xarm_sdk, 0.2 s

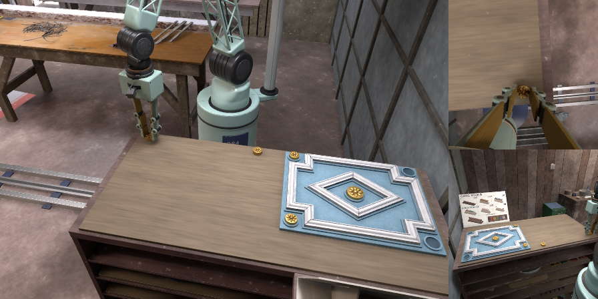R 254 -377 51, 0 -1 -100, -64 -77 1, 33. Base. Camera 1277 -378 786, -74 21 -64, 26 96 1
arm.set_servo_cartesian([253.7, -376.6, 50.9, 179.7, -0.1, -39.5])
arm.set_gripper_position(158)
base.move(0.0, 0.0, 0.0)

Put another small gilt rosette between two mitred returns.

arm.set_servo_cartesian([260.4, -369.6, 76.8, 179.7, -0.1, -39.5])
arm.set_gripper_position(111)
base.move(-0.1, -0.2, 0.0)
